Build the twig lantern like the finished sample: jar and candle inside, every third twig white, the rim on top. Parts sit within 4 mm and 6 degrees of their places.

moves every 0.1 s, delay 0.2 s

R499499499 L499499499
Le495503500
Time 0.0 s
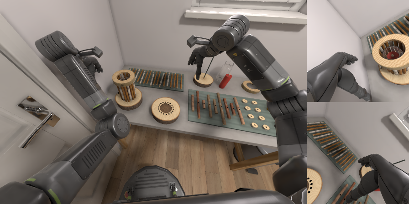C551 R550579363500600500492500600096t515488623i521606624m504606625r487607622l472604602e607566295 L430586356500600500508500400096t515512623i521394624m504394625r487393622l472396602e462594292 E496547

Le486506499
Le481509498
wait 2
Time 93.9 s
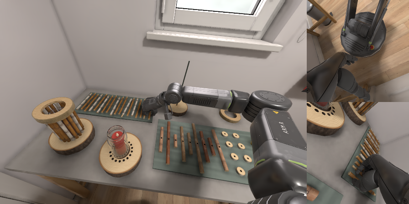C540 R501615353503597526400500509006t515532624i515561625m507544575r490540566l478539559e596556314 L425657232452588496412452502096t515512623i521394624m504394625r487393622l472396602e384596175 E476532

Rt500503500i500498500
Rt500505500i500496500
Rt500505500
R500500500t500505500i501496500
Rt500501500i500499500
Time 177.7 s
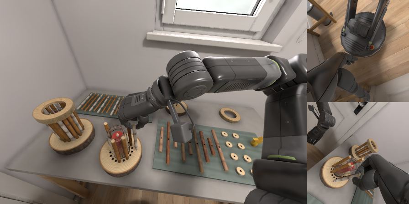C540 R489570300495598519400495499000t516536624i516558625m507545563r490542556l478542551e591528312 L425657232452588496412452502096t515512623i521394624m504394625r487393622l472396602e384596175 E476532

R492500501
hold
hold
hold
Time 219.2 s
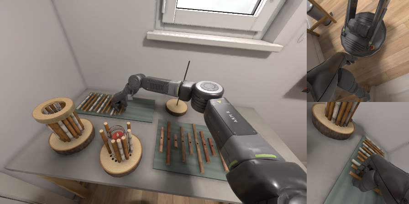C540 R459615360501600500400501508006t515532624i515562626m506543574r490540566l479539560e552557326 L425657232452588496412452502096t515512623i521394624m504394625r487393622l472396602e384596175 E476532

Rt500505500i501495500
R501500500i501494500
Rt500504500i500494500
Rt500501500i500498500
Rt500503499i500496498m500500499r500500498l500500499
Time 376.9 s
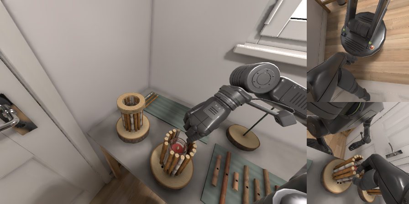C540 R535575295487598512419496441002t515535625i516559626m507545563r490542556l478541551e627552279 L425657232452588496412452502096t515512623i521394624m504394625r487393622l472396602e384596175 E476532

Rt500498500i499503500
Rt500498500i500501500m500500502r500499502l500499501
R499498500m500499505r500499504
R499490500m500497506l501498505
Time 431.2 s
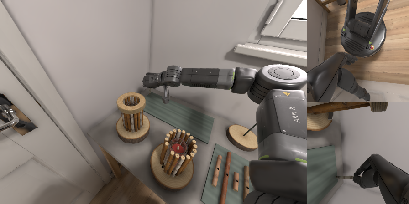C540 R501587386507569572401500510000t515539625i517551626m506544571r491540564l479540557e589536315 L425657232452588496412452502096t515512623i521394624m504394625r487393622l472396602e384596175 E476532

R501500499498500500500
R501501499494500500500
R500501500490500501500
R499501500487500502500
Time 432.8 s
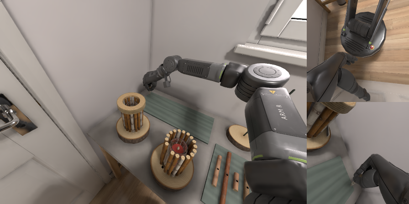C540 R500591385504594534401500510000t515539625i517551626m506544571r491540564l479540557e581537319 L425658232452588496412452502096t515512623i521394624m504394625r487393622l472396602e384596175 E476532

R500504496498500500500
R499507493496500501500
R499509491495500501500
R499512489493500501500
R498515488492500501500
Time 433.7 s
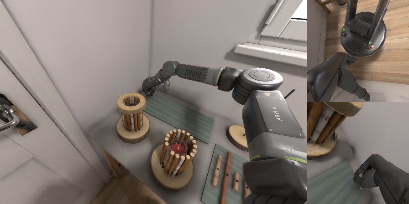C540 R499601378502598520400500510000t515539625i517551626m506544571r491540564l479540557e581542320 L425658232452588496412452502096t515512623i521394624m504394625r487393622l472396602e384596175 E476532

R496519493492500501500
R496517496493500501500
R498516497494500500500
R498514497495500500500
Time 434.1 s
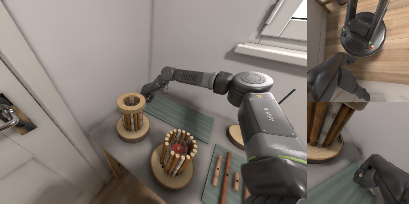C540 R497609375501600509401500510000t515539625i517551626m506544571r491540564l479540557e578546322 L425657232452588496412452502096t515512623i521394624m504394625r487393622l472396602e384596175 E476532

R498511498496500501500
R498509499496500501500
hold
hold
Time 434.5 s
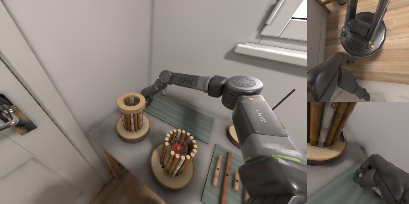C540 R496615374500600501400500510000t515539625i517551626m506544571r491540564l479540557e576550323 L425657232452588496412452502096t515512623i521394624m504394625r487393622l472396602e384596175 E476532

R501499499
hold
hold
hold
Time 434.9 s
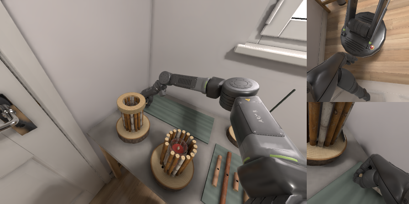C540 R496616374500600500400500510000t515539625i517551626m506544571r491540564l479540557e575550323 L425657232452588496412452502096t515512623i521394624m504394625r487393622l472396602e384596175 E476532

R500500499
Rt500500499i499501500m500500501
Rt500495499i499507500m500500502r499500501l500499501
Rt500493500i498511500m500500503r499500502l500500502
Rt500493500i498513500
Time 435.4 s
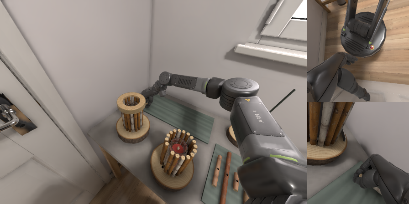C540 R496616374500600500400500510000t515538624i516552626m506544572r490540564l479540558e575550323 L425657232452588496412452502096t515512623i521394624m504394625r487393622l472396602e384596175 E476532

Ri499507500l500500501
hold
hold
hold
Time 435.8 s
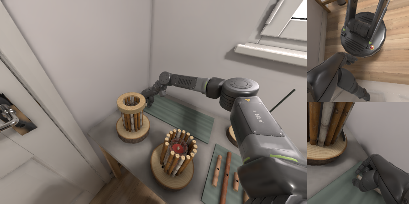C540 R496616374500600500400500510007t515532624i515563626m506544574r490540566l478539559e575550323 L425657232452588496412452502096t515512623i521394624m504394625r487393622l472396602e384596175 E476532

hold
hold
R500493501
R500487503
R500487510500502500500e493492501
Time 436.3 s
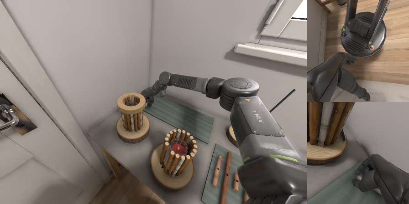C540 R496616374500600500400500510007t515531624i515562626m506544574r490540566l478539559e575550323 L425657232452588496412452502096t515512623i521394624m504394625r487393622l472396602e384596175 E476532

R501492517500504500500e488496503
R501497522
R501501520
R500503513
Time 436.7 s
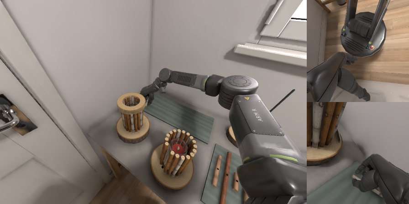C540 R496612379500600500401500513007t515531624i515562626m506544574r490540566l478539559e571549324 L425658232452588496412452502096t515512623i521394624m504394625r487393622l472396602e384596175 E476532

R500504505
R501505499
R501507498
R501505498
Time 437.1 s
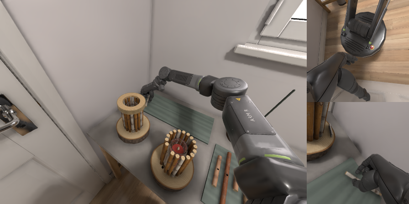C540 R496614384500600500401500513007t515531624i515562626m506544574r490540566l478539559e568552325 L425658232452588496412452502096t515512623i521394624m504394625r487393622l472396602e384596175 E476532

hold
hold
Rt500503500i500497500
Rt500505500i501494500
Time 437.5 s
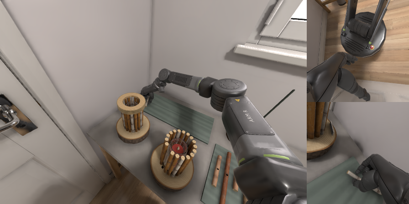C540 R496616383500600500401500513007t515531624i515562626m506544574r490540566l478539559e568552325 L425658232452588496412452502096t515512623i521394624m504394625r487393622l472396602e384596175 E476532

R500499499
Rt500505500i501494500
Rt500501499i500497499
Rt501503499i501496498m500500498r500500499l501500499
R500500498m500500497r500500497l501500498
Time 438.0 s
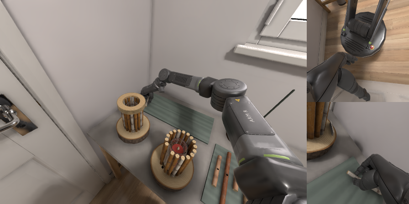C540 R496616383500600500401500513001t515535625i516558626m506544574r490540566l478539559e568552325 L425658232452588496412452502096t515512623i521394624m504394625r487393622l472396602e384596175 E476532

R500500492t501506499i501495499l501500497
R499499485i500496500m500500497
R498499481t500505499r500501498
R497500480
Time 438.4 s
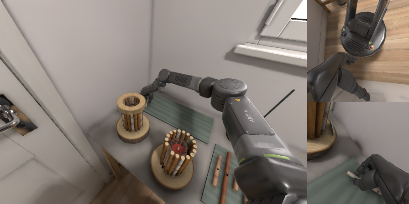C540 R496616382500600500401500513000t515535624i516557626m507544572r490540563l479539557e570552324 L425658232452588496412452502096t515512623i521394624m504394625r487393622l472396602e384596175 E476532

R498500481
R498500481e511492496
R498500481
R498500481
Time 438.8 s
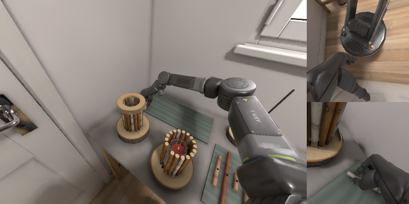C540 R495616374500600500401500513000t514536624i516557626m507544570r490541562l479539556e575549323 L425658232452588496412452502096t515512623i521394624m504394625r487393622l472396602e384596175 E476532

R498500484
R499500488t502503499m500500499
Rt500501500i500499500m500500499
Rt500499500i500501500m500500501
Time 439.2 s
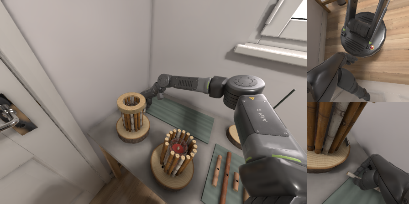C540 R494616368500600500401500513000t514536624i516557626m507544570r490541562l479539556e578547322 L425657232452588496412452502096t515512623i521394624m504394625r487393622l472396602e384596175 E476532

Rt500499500i500502500m500500501
Rt500498500i500502500
Rt500497500i499503500
Rt500495500i499506499r500500501
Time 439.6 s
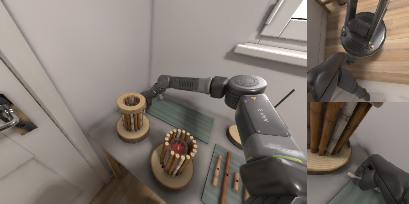C540 R494616367500600500401500513002t514534624i516559626m507544570r490541562l479539556e578547322 L425657232452588496412452502096t515512623i521394624m504394625r487393622l472396602e384596175 E476532

R500498499t501496500i500504499m500500502r500500502l500500502
Rt501499500
Ri500501500m500500502r500500502
R500499498i500499500m500500502r500500502l500500502
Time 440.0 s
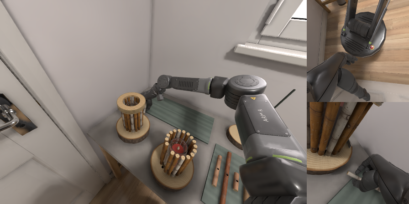C540 R494616367500600500401500513009t514530624i515563625m507544571r490541563l479539557e578547322 L425657232452588496412452502096t515512623i521394624m504394625r487393622l472396602e384596175 E476532

R499499489
R498499482
R499500484
R500502493
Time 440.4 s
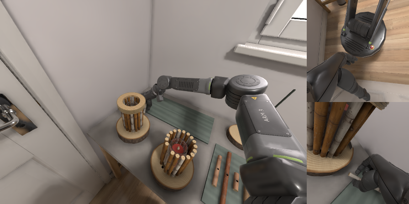C540 R493616363500600500401500513007t515531624i516562625m507544574r490541565l478539560e579546321 L425657232452588496412452502096t515512623i521394624m504394625r487393622l472396602e384596175 E476532

R500503499
R500502500
hold
hold
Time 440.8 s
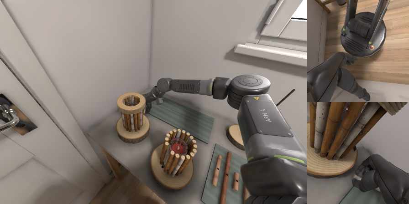C540 R493617362500600500401500513007t515531624i516562625m507544574r490541566l478539560e580546321 L425657232452588496412452502096t515512623i521394624m504394625r487393622l472396602e384596175 E476532

R501499500
R501499501t500503500i500497500
Rt500505500i500495500
R500498500t500505500i500495500
Rt500505500i500495500
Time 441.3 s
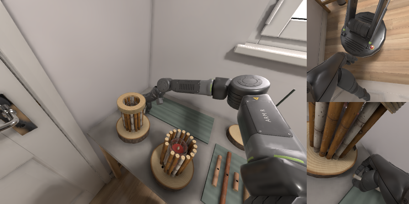C540 R493617362500600500401500513004t515533625i516560626m507544574r490541566l478539560e580547321 L425657232452588496412452502096t515512623i521394624m504394625r487393622l472396602e384596175 E476532

Rt500502499i500497499
Rm500500499r500500499l500500499
hold
R501496500501501500500m500500498r500500498l501500498
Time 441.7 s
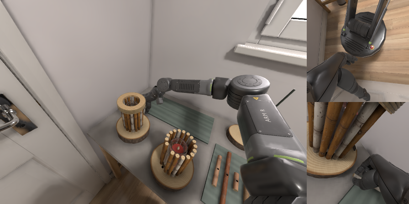C540 R493617362500600500401500513002t515534625i516558626m507544574r490541565l478539560e579547321 L425657232452588496412452502096t515512623i521394624m504394625r487393622l472396602e384596175 E476532

R501492500
R501486500503500500500e502489498
R500483501504500499500
R500480502505500499500
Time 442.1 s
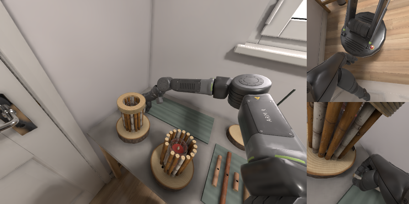C540 R493615362500600502401500514002t515534624i516558625m507544572r490541564l479539558e580545321 L425657232452588496412452502096t515512623i521394624m504394625r487393622l472396602e384596175 E476532

R501480503505500499500
R502480504506500499500
R502481505506500499500
R501482505507500499500
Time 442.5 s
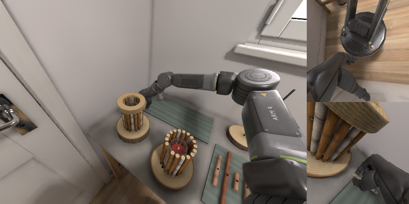C540 R493607364502600509401500514002t515534624i516558625m507544572r490541564l479539558e581540320 L425657232452588496412452502096t515512623i521394624m504394625r487393622l472396602e384596175 E476532

R501483505507500499500
R501484505508500499500e500486497
R501484506508500499500
R501485506509499499500
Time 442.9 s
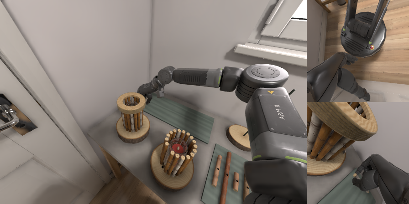C540 R494601367503598518401500514002t515534624i516558625m507544572r490541564l479539558e582536319 L425657232452588496412452502096t515512623i521394624m504394625r487393622l472396602e384596175 E476532

R501486506509499499500
R502487506510500499500
R502488506510500498500
R501489506510500498500
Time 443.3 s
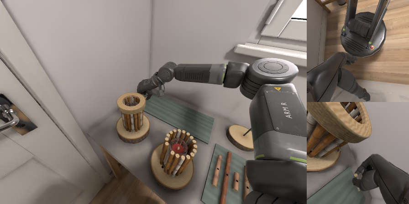C540 R494596370504596529401500513002t515534624i516558625m507544572r490541564l479539558e582533318 L425658232452588496412452502096t515512623i521394624m504394625r487393622l472396602e384596175 E476532

R501490506511500498500
R501491505511500499500e504499498
R501491505512500499500e504502499
R502493505512500498500
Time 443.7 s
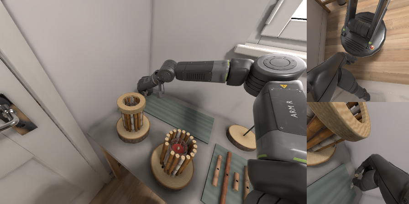C540 R494591374506589544401500514002t515534624i516558625m507544572r490541564l479539558e583529316 L425658232452588496412452502096t515512623i521394624m504394625r487393622l472396602e384596175 E476532

R502493505513500498500
R502494505513500498500
R501495504514500498500t501503500i500499500
R501496504514500498500
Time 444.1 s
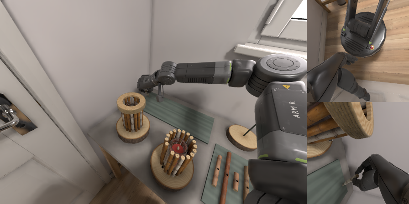C540 R495589376508580559401500514002t515534624i516558625m507544572r490541564l479539558e584529316 L425658232452588496412452502096t515512623i521394624m504394625r487393622l472396602e384596175 E476532

R501496503514500498500
R501496502509500499500
hold
R500498499501500500500
